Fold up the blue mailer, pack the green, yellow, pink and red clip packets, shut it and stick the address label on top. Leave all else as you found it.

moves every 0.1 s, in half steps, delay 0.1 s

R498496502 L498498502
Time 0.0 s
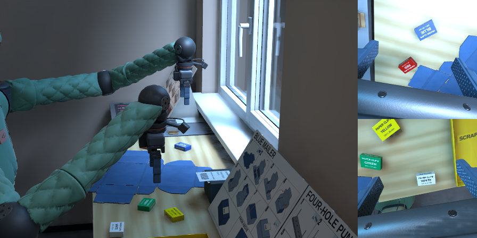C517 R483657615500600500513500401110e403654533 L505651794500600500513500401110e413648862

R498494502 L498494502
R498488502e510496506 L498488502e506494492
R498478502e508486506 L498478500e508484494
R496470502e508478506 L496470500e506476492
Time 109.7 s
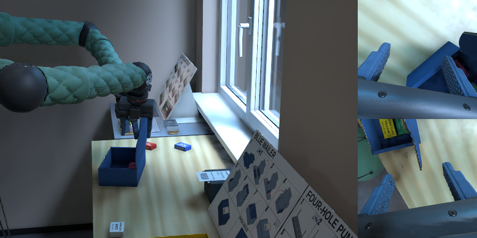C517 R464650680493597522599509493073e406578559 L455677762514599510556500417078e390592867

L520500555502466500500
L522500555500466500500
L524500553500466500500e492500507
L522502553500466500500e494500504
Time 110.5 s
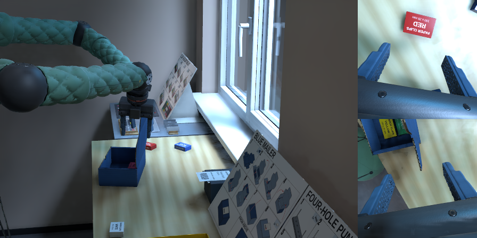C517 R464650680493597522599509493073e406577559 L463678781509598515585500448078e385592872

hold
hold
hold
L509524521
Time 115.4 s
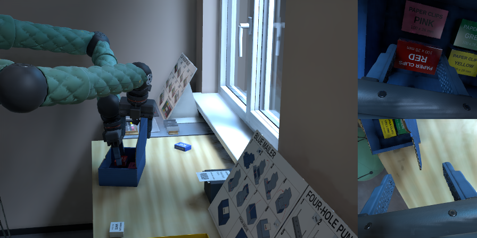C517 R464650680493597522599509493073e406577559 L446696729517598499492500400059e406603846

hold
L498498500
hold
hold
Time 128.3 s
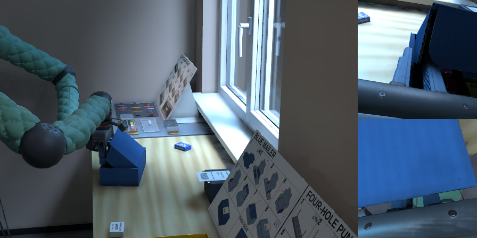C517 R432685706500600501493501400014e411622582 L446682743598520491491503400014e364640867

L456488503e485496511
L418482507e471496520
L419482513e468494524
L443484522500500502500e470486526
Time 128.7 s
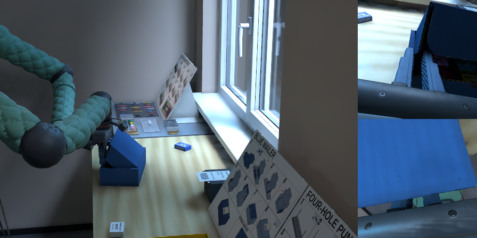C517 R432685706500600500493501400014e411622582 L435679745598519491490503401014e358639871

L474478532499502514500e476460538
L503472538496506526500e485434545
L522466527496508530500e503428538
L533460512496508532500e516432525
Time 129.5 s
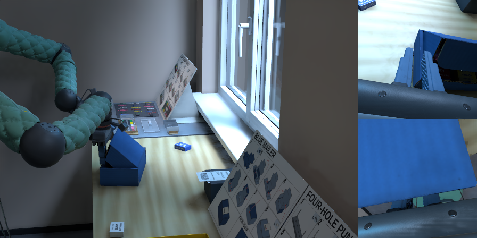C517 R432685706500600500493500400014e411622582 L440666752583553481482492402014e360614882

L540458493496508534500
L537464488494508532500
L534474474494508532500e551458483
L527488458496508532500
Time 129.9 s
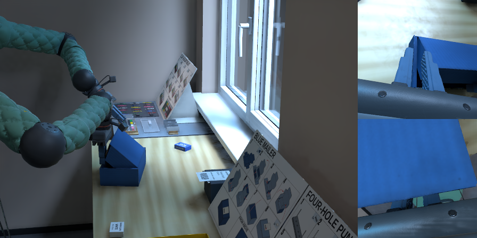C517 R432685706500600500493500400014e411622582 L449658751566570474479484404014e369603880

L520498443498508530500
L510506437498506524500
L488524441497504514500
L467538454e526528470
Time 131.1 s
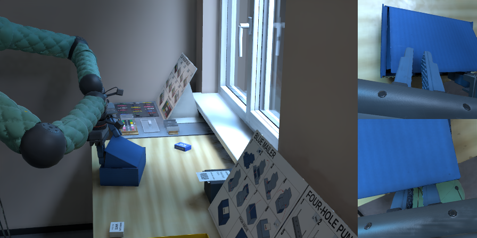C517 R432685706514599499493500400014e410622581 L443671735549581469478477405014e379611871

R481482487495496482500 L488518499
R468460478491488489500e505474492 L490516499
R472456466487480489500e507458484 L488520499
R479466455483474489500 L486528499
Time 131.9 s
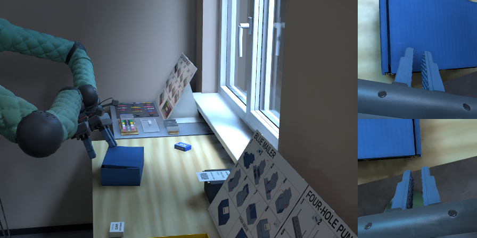C517 R425674693537592489519481404014e410609573 L438681735549581469478477405014e376615871

R528486466481472487500 L496500498
R548490467481472487500e501458486
R562496472481474487500e503460486
R571496475481472485500e503462492
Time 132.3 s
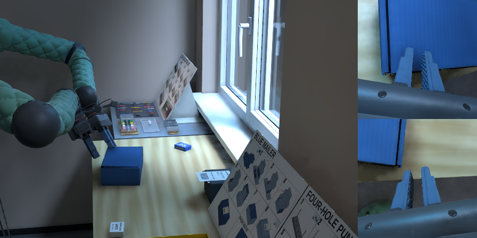C517 R433672685548586486536465413014e410600570 L438681735549581469478477405014e376615871

R571496477481470485500e501466490
R573496477481472487500e501468492
R573496477483472487500e499470492
R573496477483472485500e499470492
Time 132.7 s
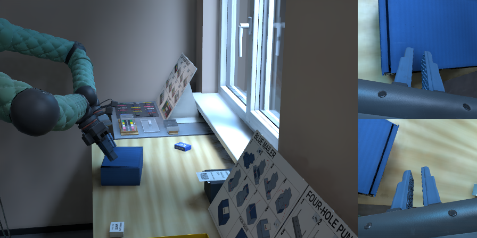C517 R450672681560579485549449429014e410593568 L438681735549581469478477405014e376615871

R571498475481472485500e499474492
R571496477481472487500e500476494
R573496477481472487500e500474494
R573496477483472485500e500478498
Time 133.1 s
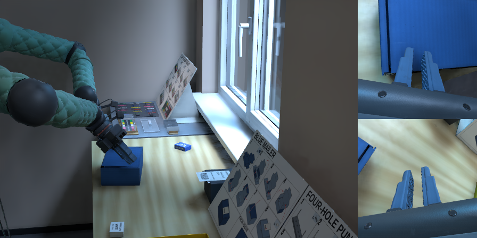C517 R466672676570570489557435449014e410586566 L438681735549582469478477405014e376615871

R573496477483470485500
R573496477481472487500
R571496477481472487500e502484502
R571496479483472487500e502480500
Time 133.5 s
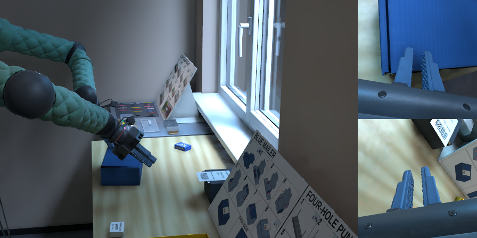C517 R483672671579562496558424472014e409582564 L438681735549582469478477405014e376615871

R571496477483472487500e502486502
R571496477481472487500e502492502
R573496477481470485500e504492506
R565496480483472487500e507488508
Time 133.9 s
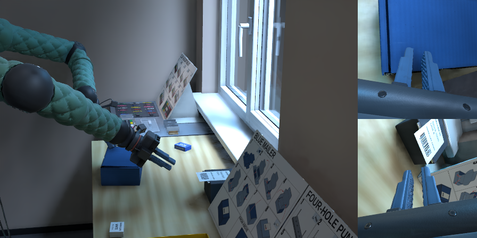C517 R499671666584554505554416496014e409578563 L438681735549582469478477405014e376615871

R537498486489484493500
hold
R500494500
hold
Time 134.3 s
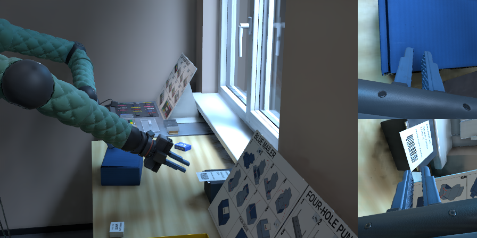C517 R507672664586550511550414507014e409576563 L438681735549582469478477405014e376616871

hold
hold
R513516509503500484526 L500504500
R529536520504500470500 L500510500
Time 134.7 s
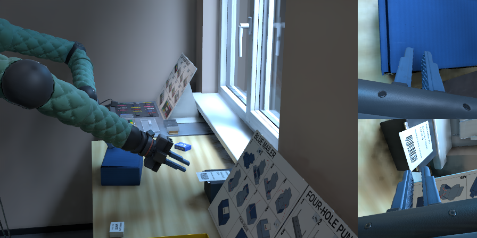C517 R508672665588546511546411506014e409580564 L438681735549582469478477405014e376616871

R534548524504498468500 L500516498
R537536522504498468500e517582541 L502516498
R537528516504500472500e519566545 L502510498
R535516510503500480500 L500508498
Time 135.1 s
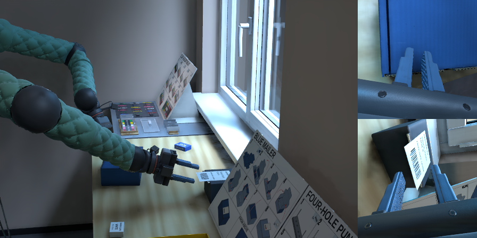C517 R516681669596525512525403503040e412596571 L438683735549582469478477405014e376617871

R522506505501500490500
hold
R498498500
hold
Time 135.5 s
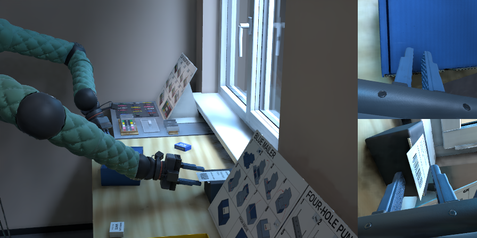C517 R519683670597521512521402503040e413599573 L438683735549581469478477405014e376617871

R498498500500500500460
hold
hold
hold
hold
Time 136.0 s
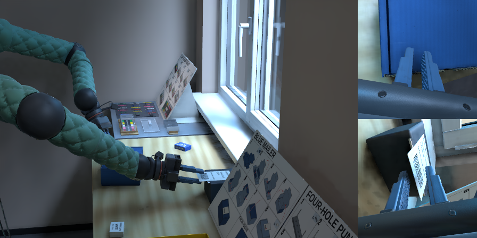C517 R519683670597521512521402503004e413599573 L438683735549581469478477405014e376617871

R498500498
R496498498 L502502496
R490460499 L510474493502504504500
R478420501e495454478 L519444491505508510500
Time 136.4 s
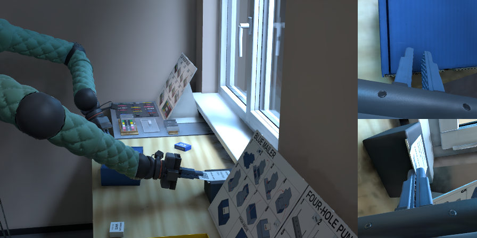C517 R519681670597520512520402503000e412598571 L439683735548582469478477405014e378616870

R451420513500502504500e499452486 L531442484509514515500
R424448531501502508500e502472496 L541458481513520521500
R409470544499504512500e506486506 L551470477516524525500
R407484546499504512500e511494515 L552476474516524527500
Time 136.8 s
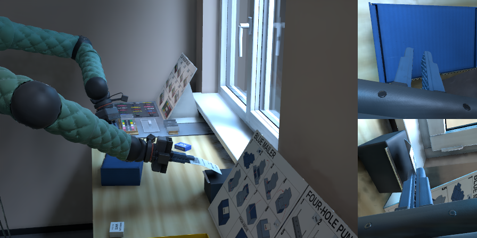C517 R507667674596525511525403502000e411589568 L447673731533590471469481407014e390604864

R409488548499504512500e513500519 L550480473516522525500
R405488548499506512500e516504523 L550480471516522525500
R403488547501506512500e518504527 L548482469516522525500
R399488547499504512500e518506527 L544480469516522523500
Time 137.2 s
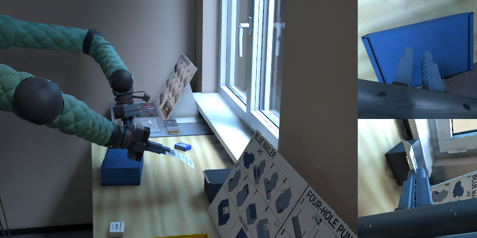C517 R487664685594534507534406502000e414588571 L459669725510597478457484411014e405597850

R399488543499504510500e518512531 L527488480509514513500
R400488541499504510500e518514533 L508494493
R399490545499504512500e520516537
R401490545499506512500e523520541
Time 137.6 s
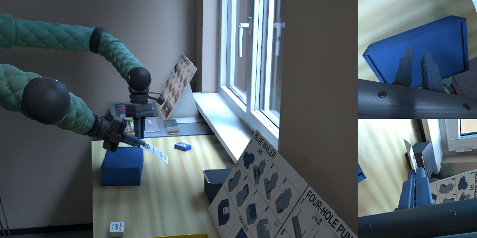C517 R465662694591542505542409502000e417590577 L464667722500598483450485414014e409595844

R403492549499506512500e525528550
R414496556499506512500e530530562
R443508576e538534586
R474514588e536538594
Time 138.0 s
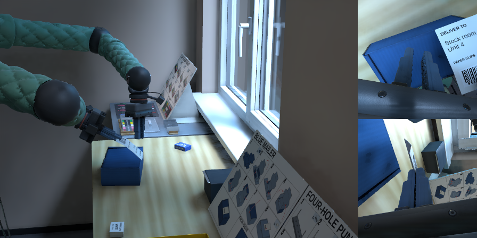C517 R446661705587550501550413501000e424596591 L464668722500598482451485414014e409596844

R490510559500500500500e520526559
Re505508518
R498498498
R498498496
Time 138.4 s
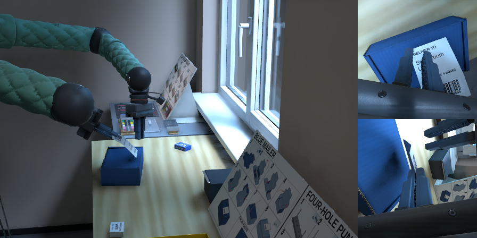C517 R444663715587550501550413501000e426599599 L464668722500598482451485414014e409596844

hold
hold
R502514500 L498498500500500500486
R502530500
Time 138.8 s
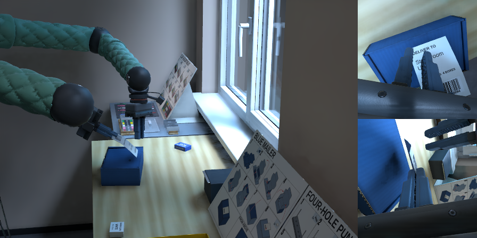C517 R444664715587550501550413501000e426600599 L464668722500598482451485414014e409596844

R490538499
R478540497e497526508 L496500496502500500500
R476538498e497526508 L483514485504500500500
R478532497e494526506 L468528474508500499500
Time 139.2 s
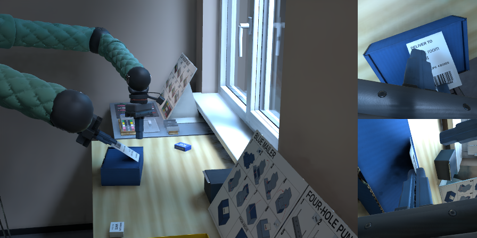C517 R442673716587550501550413501000e426606601 L463668722500599483451486414000e410596843

R482528497e496520504 L462538470510500499500
R488520499 L464540470510500499500
R492512499 L477544482
L489546493
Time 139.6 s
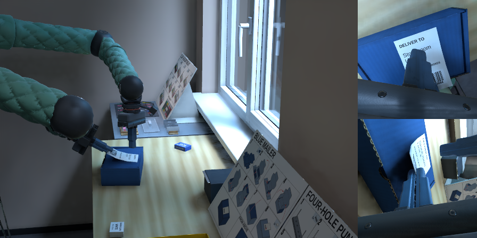C517 R439678715587550501550413501000e425609602 L456677716501599489451491413000e413600838

L496540500
L498530500e503516488
L498516500
hold
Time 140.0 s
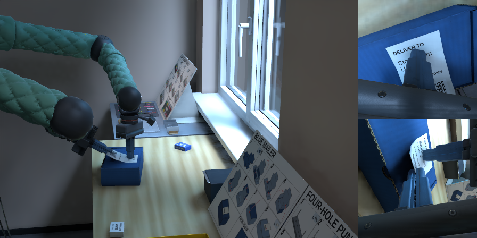C517 R439679715587550501550413501000e425609602 L456684716500599490451491414000e413603837

hold
R498498500500500500514
hold
hold
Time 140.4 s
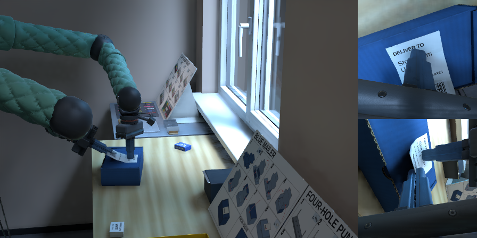C517 R439679715587550501550413501014e425609602 L456684716501599490451491414000e413603837

hold
R484488497
R458474497
R448468477501500508500e494490476 L496498500
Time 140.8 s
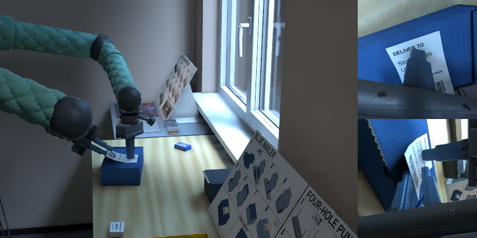C517 R436677715587550501550413501014e425610602 L456684716500599490451491413000e413603837

R460470439501500522500e479466423 L490484499
R480470409500500530500e460450382 L472478498
R493470396500500534500e447438369 L452484497500500500500
R505470397500500534500e439432372 L450504497
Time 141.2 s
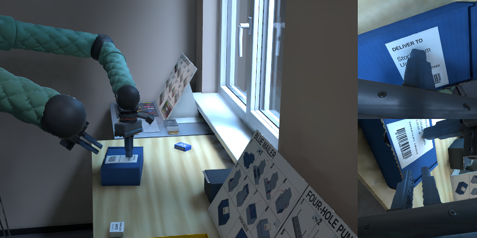C517 R429671701577564501564423501014e418600581 L452682716500599490451491413000e412602839

R511470401500500534500e432430378 L470522498
R511476425500500526500 L488514501
R506488466 L490486501
L474476502
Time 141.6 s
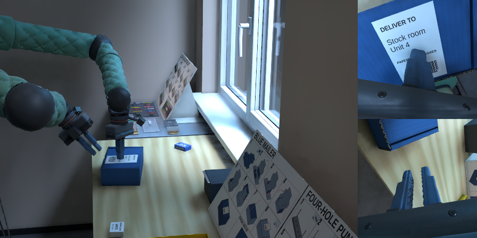C517 R432666683562578501578438501014e407589562 L446684715500599490451491413000e411603840

L450484503
L448506503
L468524500
L488526499
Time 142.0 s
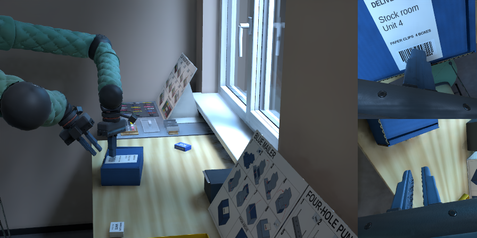C517 R432666683562579501579438501014e407589562 L438683715500599490451491413000e409605841

L498512500
L500496500
L500474500e506486498
L498462500
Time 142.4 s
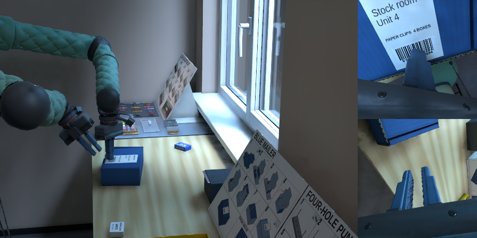C517 R432666683562579501579438501014e407589562 L437684715500599490451491413000e409604841

L498474502
hold
hold
hold
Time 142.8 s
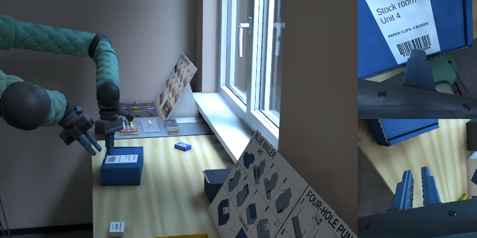C517 R432666683562579501578438501014e407589562 L437680715500599490451491413000e409602842

hold
hold
R496498502
hold
R498498502
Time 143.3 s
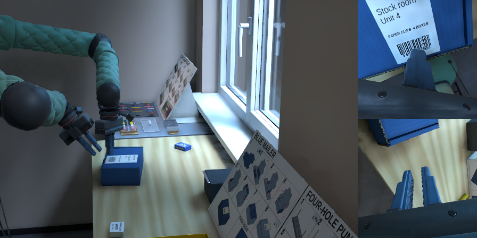C517 R432666683562579501579438501014e407589562 L437680715500599490451491413000e409602842

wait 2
R498492496500500500540 L498466524500500500540
R497486490500500500540 L495438552500500500540
R497482486500500500540 L493436573500500500540
R497482486498500500540 L489450579500500500540e458464563
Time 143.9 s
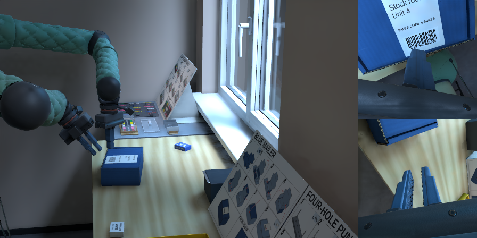C517 R432665682562579501579438501024e405588560 L437672722500599490451491413014e404597851

R497482486498500500535 L490454587500500500540
R499484488 L492458585500500500526
R499484486 L492458587
R499484486 L491462579
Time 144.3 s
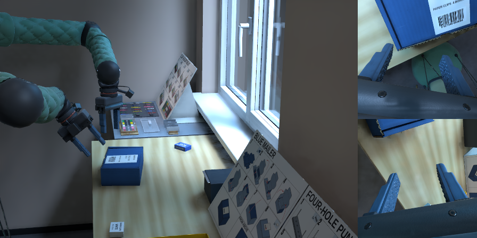C517 R432661679562579501579438501070e403586557 L435663741501599489451491414070e391590866

L493474549
L495490514
hold
hold
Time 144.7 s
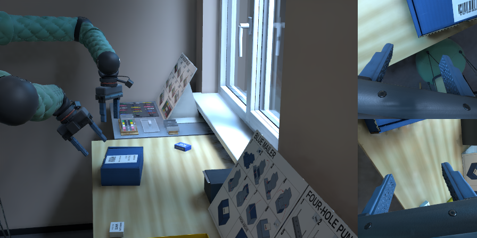C517 R432660677562579501579438501070e402585556 L434659750501599489451491414070e386588871

hold
hold
R496496498
R496496498 L496496498
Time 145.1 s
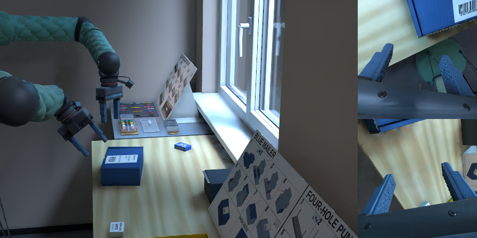C517 R432660677562579501579438501070e402585556 L434659750500599489451491413070e386588871

R496496498
hold
hold
L498498500
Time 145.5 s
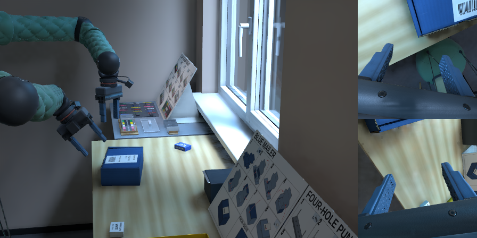C517 R431660677562579501579438501070e402585555 L434659750500599489451491413070e386588871

hold
hold
hold
hold
